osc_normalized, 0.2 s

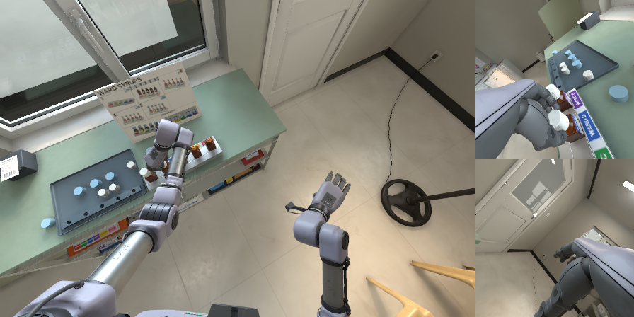R 390 -304 244, 37 -38 -85, 75 -42 52, 96, tips 15 -12 123, 26 105 124, 5 106 125, -16 106 122, -40 102 103. L 464 386 133, 0 0 -100, 70 -72 0, 37, tips 15 -20 124, 23 -73 125, 5 -73 125, -11 -40 66, -27 -38 59. Base. Camera 216 6 916, 36 4 -93, 10 -99 0

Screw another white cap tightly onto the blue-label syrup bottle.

[0.000, 0.000, 0.000, 0.000, 0.000, 0.000, -1.00, 0.000, 0.000, 0.000, 0.000, 0.000, 0.000, 0.000, 0.000, 0.000, 0.000, 0.000, 0.000, 0.000, 0.000, 0.000, -0.005, 0.001, -0.004, 0.000, 0.000, -0.128, 0.50, 0.000, -0.039, 0.000, -0.007, 0.040, 0.000, 0.000, 0.046, 0.000, 0.000, 0.000, 0.000, 0.000, 0.000, 0.000, 0.000, 0.000, 0.000]
